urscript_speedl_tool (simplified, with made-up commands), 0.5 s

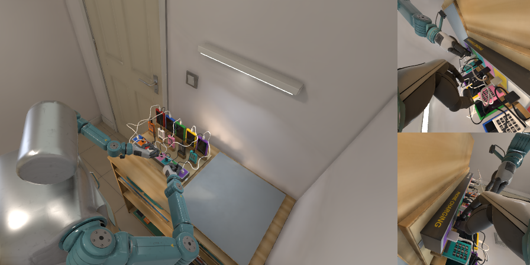R -34 975 676, 47 47 75, -82 -9 57, 2, tips 17 35 124, 16 59 125, 7 45 63. L -157 911 759, 62 23 75, -77 0 63, 11, tips 18 -29 107, 18 -66 108, 6 -44 74. Base. Camera 1843, 6 71 70, 100 -9 0

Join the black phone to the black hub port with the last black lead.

right: speedl(in_tool([0.004, 0.000, 0.000, 0.03, 0.01, -0.05]), a=5)
right: rq_move(255)
right: set_thumb([-0.019, -0.001, 0.001])
right: set_index([0.000, -0.003, -0.004])
right: set_middle([0.000, 0.000, 0.000])
left: speedl(in_tool([0.000, 0.000, 0.000, 0.00, 0.00, 0.00]), a=5)
left: rq_move(226)
left: set_thumb([0.000, 0.000, 0.000])
left: set_index([0.000, 0.000, 0.000])
left: set_middle([0.000, 0.000, 0.000])
set_base([0.000, 0.000, 0.000])
